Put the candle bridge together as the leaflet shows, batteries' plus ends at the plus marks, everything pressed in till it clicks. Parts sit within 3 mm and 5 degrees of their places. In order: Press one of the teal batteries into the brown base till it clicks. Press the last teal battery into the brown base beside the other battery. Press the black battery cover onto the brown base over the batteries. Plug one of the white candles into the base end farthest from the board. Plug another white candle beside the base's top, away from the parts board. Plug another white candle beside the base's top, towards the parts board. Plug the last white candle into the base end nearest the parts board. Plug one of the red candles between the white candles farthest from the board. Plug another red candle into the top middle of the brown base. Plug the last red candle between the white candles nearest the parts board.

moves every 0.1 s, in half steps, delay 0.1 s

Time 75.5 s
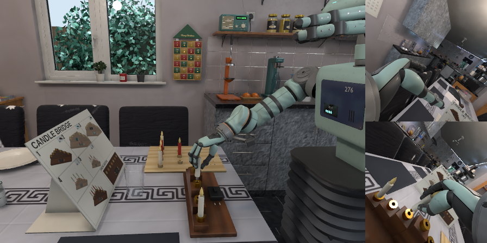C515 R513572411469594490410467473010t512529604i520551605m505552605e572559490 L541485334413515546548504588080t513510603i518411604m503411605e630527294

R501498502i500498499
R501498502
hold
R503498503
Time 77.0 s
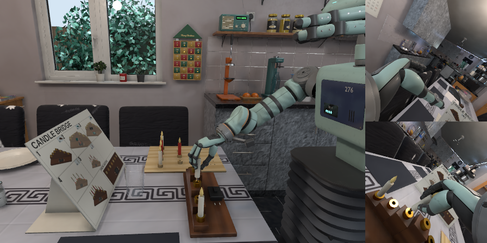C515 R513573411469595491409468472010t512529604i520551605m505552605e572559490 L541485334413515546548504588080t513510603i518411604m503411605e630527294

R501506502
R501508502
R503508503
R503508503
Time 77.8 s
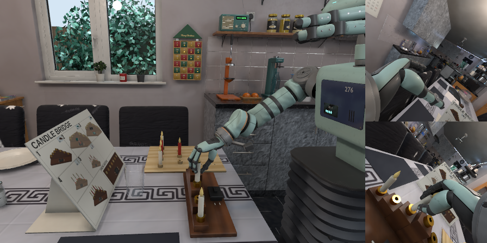C515 R513576412471595493409470472010t512529604i520551605m505552605e572560490 L541485334413515546548504588080t513510603i518411604m503411605e630527294

hold
R500498503t500504499i500499500m500498499
R500500503t499500500i500499500m500499500
R500500503t500499500i500501500m500501500
R498498501502500499500t500498500i500502500m500502500
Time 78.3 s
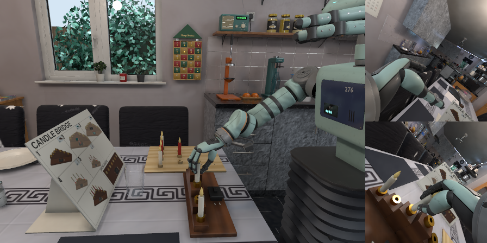C515 R513577411471595493409470472011t512528604i520551605m505552605e572560490 L541485334413515546548504588080t513510603i518411604m503411605e630527294

R497488503502500493500t500498500i500503500m500503500
R497474503503500485500t500497500i500503500m500503500e483480488
R498462501504500479500e478470479
R497456500504500476500t500498500e477468472
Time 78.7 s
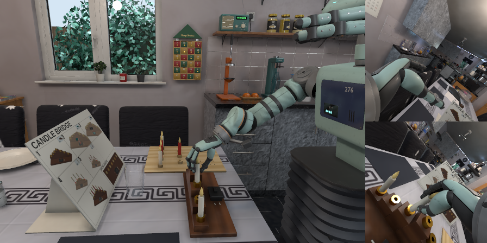C515 R512575412477597494407476471017t512525605i520554605m505555605e570557488 L541485334413515546548504588080t513510603i518411604m503411605e630527294

R498462501505500478500
R501470502505500483500i500501500
Rt501499500
R501492502
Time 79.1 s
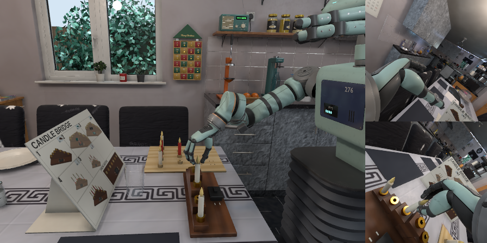C515 R512567411492600498405492471020t512524604i520555605m505556606e567552483 L541485334413515546548504588080t513510603i518411604m503411605e630527294

R501496502500500500500
Rt500505500i500496500m500494500
hold
R503498503t500505500m500494500
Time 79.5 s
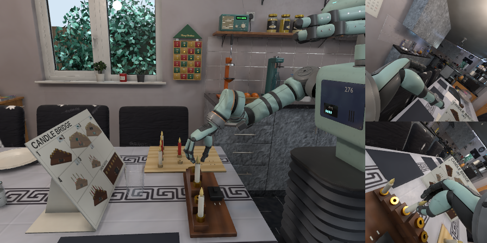C515 R512567411493600498405493471016t513525605i520554605m505554606e566551483 L541485334413515546548504588080t513510603i518411604m503411605e630527294

Rt500505500i500496501m500494500
Rt500504500i500496501m500494500
Rt500505500i500495500m500494500
Rt500500499i500493499m500499499
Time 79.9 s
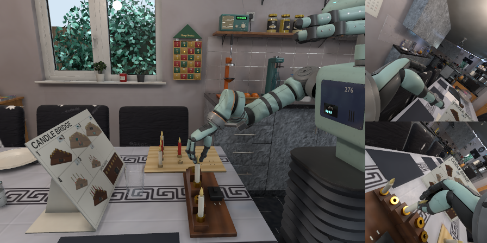C515 R512567411493600498405493471006t513530605i520549606m506547606e566551483 L541485334413515546548504588080t513510603i518411604m503411605e630527294

Rt500502500m500498499
Rt500506498i499498499m500496498
Rt501511497i499498499m499494498
hold
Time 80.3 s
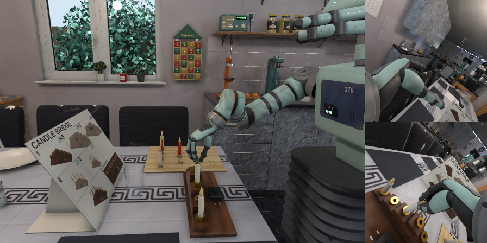C515 R512567411493600498405493471004t513530605i520546605m506546606e566551483 L541485334413515546548504588080t513510603i518411604m503411605e630527294

Ri499497499
R501498502i499496499m500495498
R501500502
R501504502
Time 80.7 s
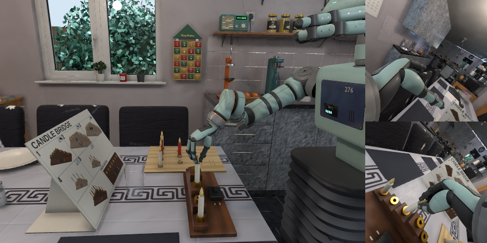C515 R512567411493600498405493471002t513531605i520547606m505545606e566551483 L541485334413515546548504588080t513510603i518411604m503411605e630527294

R503510503
R503516503t500510497i499495498
R501522502t500511496m500494497
R501526502t500512496i498495498m500495498
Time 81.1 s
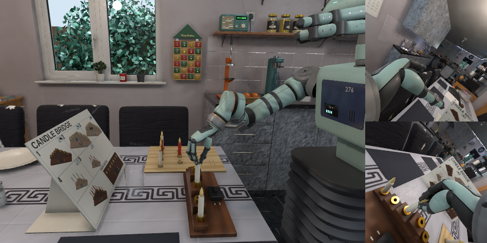C515 R512568411493600498405492471002t513531605i520545605m505544605e567552483 L541485334413515546548505588080t513510603i518411604m503411605e630527294

R501530502
R501532502
hold
hold
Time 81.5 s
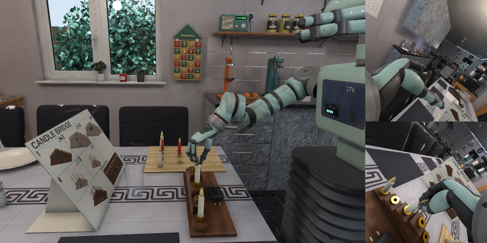C515 R512569411492600498405491471001t513531604i520545605m505544603e567552483 L542485335413515546548505588080t513510603i518411604m503411605e630527294

R500524503t500506498i500498499m500497500
R501516502t500499500i501500500m500499500
R501508502i500501500m500501500
R501500502t500498500i500502500m500502500
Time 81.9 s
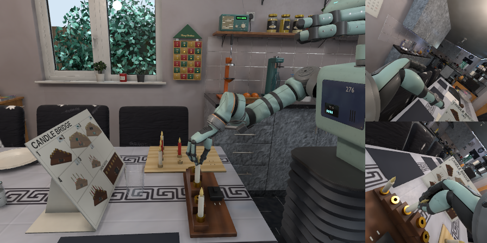C515 R512569411493600498405492471002t513530604i520545605m505544603e567552483 L541486334413515546548504588080t513510603i518411604m503411605e630527294

R503490503t500498500i500503500m500503501
R503478503t500499500i500501500m500501500
R504458502t500495500i499507500m500507501
R503444503t500489499i499513500m500513501
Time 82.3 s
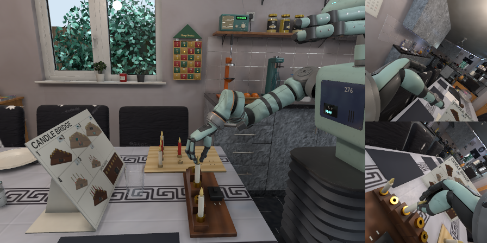C515 R512566412493600498405493471007t513527605i520548605m505546603e566552483 L541485334413515546548504588080t513510603i518411604m503411605e630527294

R495440517498502504500t500490500m500512502
R486438534498504510500t499494500i500507500m500508501
R475440559495504517500i501502500e490482544
R468446578495506525500
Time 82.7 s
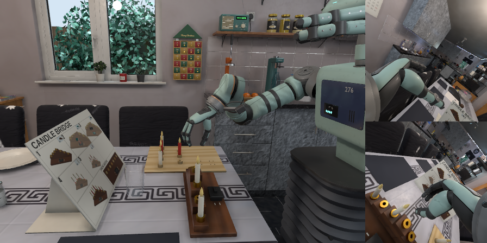C515 R510553416488599497405488472029t513518604i519560605m505559605e564548484 L541485334413515547548504588080t513510603i518411604m503411605e630527294

R463462591494508531500m500501500
R460480597492508532500
R458494598494508531500
R458506598495510529500
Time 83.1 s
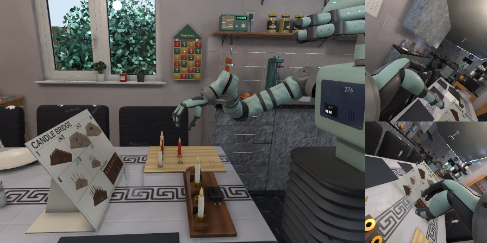C515 R500546436466594493409465479029t512518604i520560605m505560605e566548500 L541485334413515547548504588080t513510603i518411604m503411605e630527294

R457518596496512524500e534510573
R456524595497512515500
R456532595499510506500
R456538592500510500500
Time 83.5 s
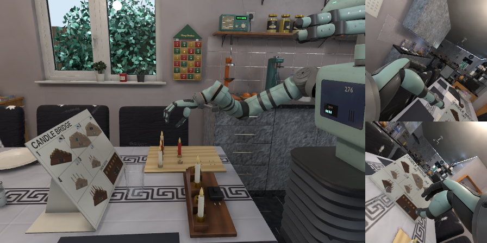C515 R490551457452588494413452487030t512518604i520560605m505560605e573550516 L541485334413515547548504588080t513510603i518411604m503411605e630527294

R458546588499510496500
R462556580500510490500
R466568569500508490500
R473576555499506493500
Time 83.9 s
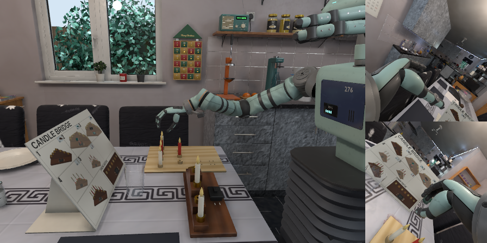C515 R480563475457590497410456494030t512518604i520560605m505560605e577550524 L541485334413515546548504588080t513510603i518411604m503411605e630527294

R485570535500504497500
R495556519500504500500e507514497
R499534508
R501516502
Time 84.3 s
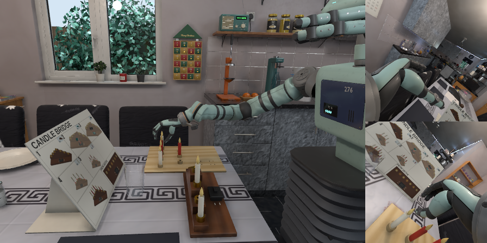C515 R477577482458591498409458496030t512518604i520560605m505560605e579553524 L541485335413515546548504588080t513510603i518411604m503411605e630527294

R503508500
hold
R503500500
hold
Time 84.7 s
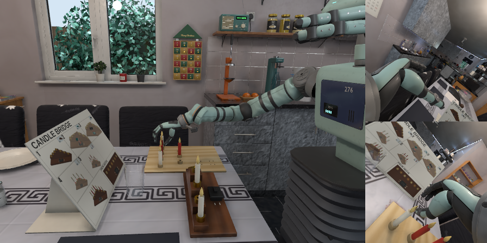C515 R477579482458591498409458497030t512518604i520560605m505560605e579554524 L541485334413515546548504588080t513510603i518411604m503411605e630527294

hold
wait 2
R503512500
R503526500
R503542500
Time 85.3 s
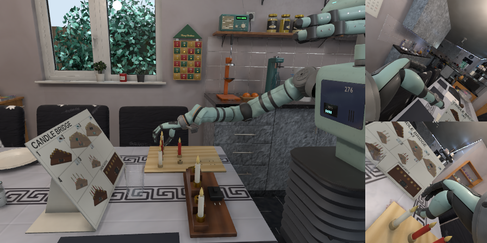C515 R477581482458591498409458496030t512518604i520560605m505560605e580554523 L541485334413515546548504588080t513510603i518411604m503411605e630527294

R503552500
R503548500
R503540500
R503530500
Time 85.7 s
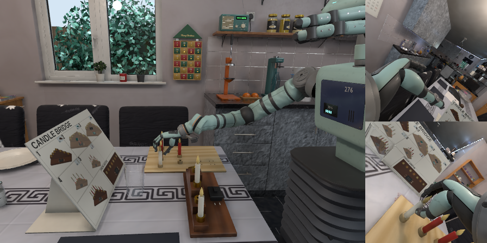C515 R477591482458591498409458496030t512518604i520560605m505560605e581558521 L541485334413515546548504588080t513510603i518411604m503411605e630527294

R501520502
R501510502
R503502500
hold
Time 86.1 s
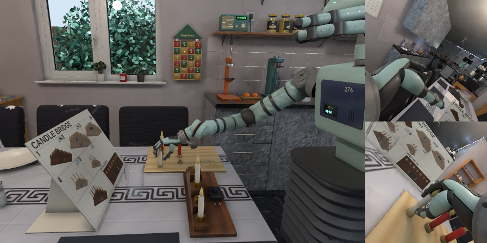C515 R477597482458591498409458496030t512518604i520560605m505560605e582560519 L541485334413515546548504588080t513510603i518411604m503411605e630527294

Rt500503500i500498500m500498500
Rt500509500i500492500m500492500
Rt500512500i500489500m500488500
Rt500503500i500499500m500499500
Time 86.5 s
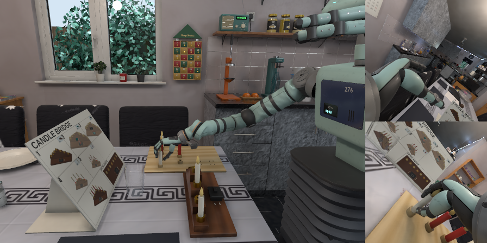C515 R477597482458591498409458496020t512523605i520555605m505556605e582560519 L541485334413515546548504588080t513510603i518411604m503411605e630527294

Rt501507498i499497499m500497499
Rt501510497i499497499m500496498
R501496502t501511497i499494499
R501488502
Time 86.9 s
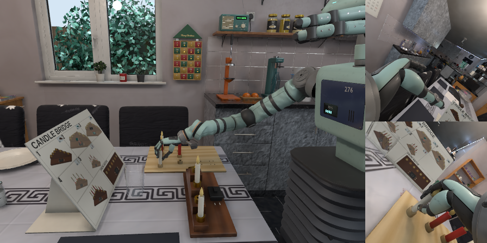C515 R477597482458591498409458496012t513528604i520552605m506552605e582560519 L541485334413515546548504588080t513510603i518411604m503411605e630527294

R501480502m499495498
R501474502
R501472502
R503478500
